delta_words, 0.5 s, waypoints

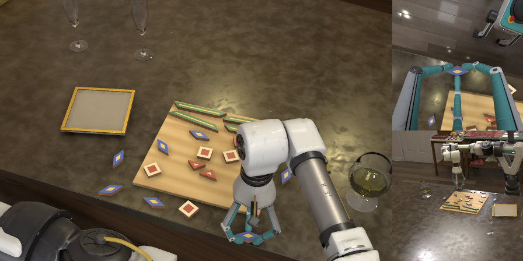R 113 984 642, 0 100 0, -81 0 58, 23, tips 0 -18 199, 15 8 200, -17 9 200. Base. Camera 1820, 0 72 70, 100 0 0

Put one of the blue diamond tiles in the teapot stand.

R left 4 up 22 away 6 close 15t500504499i496498498m506496498 B500500500
